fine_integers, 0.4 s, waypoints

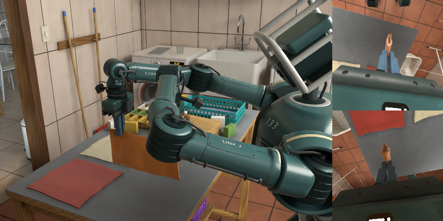R 582 -59 237, 0 -1 -100, -24 -97 1, 5. L 404 -14 235, -1 0 -100, 24 97 0, 6. Base. Camera 206 906 693, 21 -91 -35, -98 -22 -1
58156,-5923,23679,31122,-3780,-44,453,40432,-1388,23542,-3734,-31123,48,636,0,0,0

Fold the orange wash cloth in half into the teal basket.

58178,-5945,23670,31124,-3786,-46,175,40447,-1403,23535,-3733,-31119,43,755,-430,-2172,0
